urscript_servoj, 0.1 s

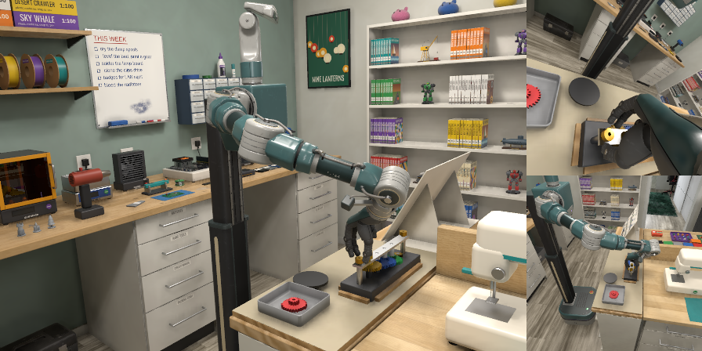R joints 78 36 -99 54 120 -97 -132, 543 -228 122, -1 1 -100, -84 54 1, 32, tips 15 23 124, 24 70 125, 6 71 125, -10 40 66, -22 39 60. Torso joints 838. Base. Camera 990 -1192 550, -59 78 -20, 80 60 -5
servoj([1.3662, 0.6220, -1.7197, 0.9356, 2.0918, -1.6881, -2.3059])
rq_move(169)
set_thumb([0.015, 0.023, 0.124])
set_index([0.024, 0.070, 0.125])
set_middle([0.006, 0.071, 0.125])
set_ring([-0.010, 0.040, 0.066])
set_little([-0.022, 0.039, 0.060])
set_torso([0.838])
set_base([0.000, 0.000, 0.0000])

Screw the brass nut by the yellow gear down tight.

servoj([1.4032, 0.5283, -1.7982, 0.9143, 1.9488, -1.8128, -2.6535])
rq_move(168)
set_thumb([0.015, 0.022, 0.124])
set_middle([0.006, 0.070, 0.125])
set_little([-0.021, 0.039, 0.059])
set_base([0.000, 0.000, -0.0002])
